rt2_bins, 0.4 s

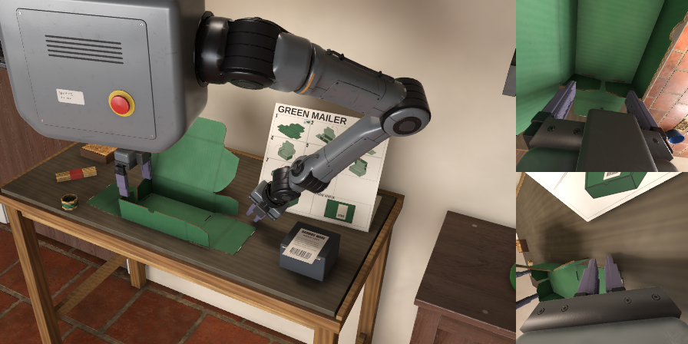R 342 -185 52, 40 47 -79, -16 -81 -57, 16. L 344 168 91, 1 0 -100, -98 22 -1, 93. Base. Camera -844 -468 927, 83 19 -52, 24 -97 2

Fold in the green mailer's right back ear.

0 166 135 124 131 110 150 255 128 128 128 128 128 128 0 128 128 128
